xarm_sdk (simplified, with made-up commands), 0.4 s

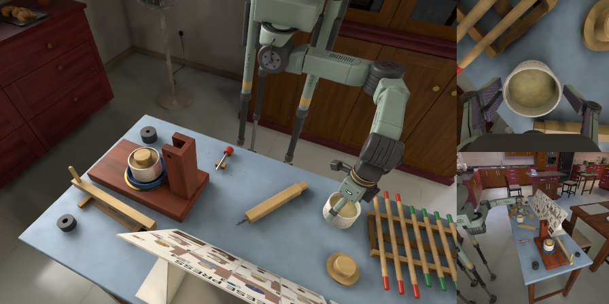R 635 358 843, 0 0 -100, 89 -46 0, 107. Base. Camera 1139 199 1518, -62 -25 -75, -41 91 3
arm.set_servo_cartesian([635.0, 358.0, 843.2, -179.7, 0.1, 62.6])
arm.set_gripper_position(759)
base.move(0.0, 0.0, 0.0)

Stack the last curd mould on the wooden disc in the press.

arm.set_servo_cartesian([635.0, 358.1, 844.2, -180.0, 0.5, 62.6])
arm.set_gripper_position(596)
